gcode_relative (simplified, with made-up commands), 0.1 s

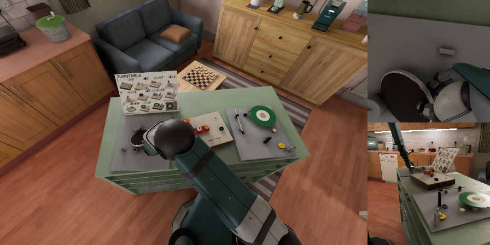R 192 615 72, 8 92 -39, 5 -40 -92, 12, tips 19 42 122, 24 71 126, 8 66 125. Base. Head 32 58. Camera -2 210 903, 45 28 -85, 53 -85 0

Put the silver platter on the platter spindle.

G91 G1 X0.7 Y2.7 Z-0.3 A-0.3 B0.0 C-0.1 S10.8
M100 (middle) -1.0 0.1 0.4
